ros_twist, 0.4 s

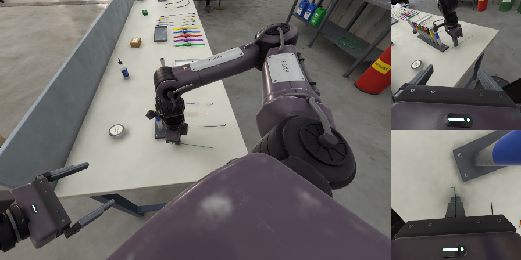R 394 -236 12, 0 0 -100, 59 -81 0, 1. L 358 45 168, 12 -82 -56, -97 1 -23, 110. Camera 106 -52 546, 42 -42 -80, -71 -71 0

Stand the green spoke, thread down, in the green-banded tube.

right_twist: {linear: {x: 0.026, y: -0.018, z: 0.083}, angular: {x: 0.20, y: -0.02, z: 0.01}}
right_gripper: {position: 0.000}
left_twist: {linear: {x: 0.000, y: 0.000, z: 0.000}, angular: {x: 0.00, y: 0.00, z: 0.00}}
left_gripper: {position: 0.110}
